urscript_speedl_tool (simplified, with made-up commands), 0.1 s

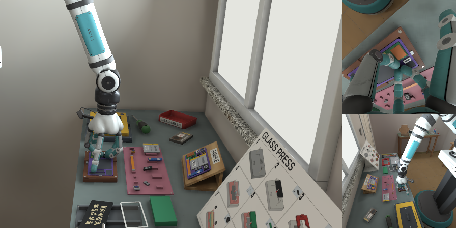R -158 595 1242, 0 100 0, 99 0 16, 6, tips 0 -11 133, 103 -33 137, 7 8 133, -8 8 133, -104 -34 137. Camera 615, 3 33 94, 100 -9 0

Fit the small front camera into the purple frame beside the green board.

speedl(in_tool([0.000, 0.000, 0.000, 0.00, 0.00, 0.00]), a=5)
rq_move(243)
set_thumb([0.000, -0.010, 0.000])
set_index([0.000, 0.000, 0.000])
set_middle([0.005, 0.011, 0.001])
set_ring([0.000, 0.000, 0.000])
set_little([0.000, 0.000, 0.000])
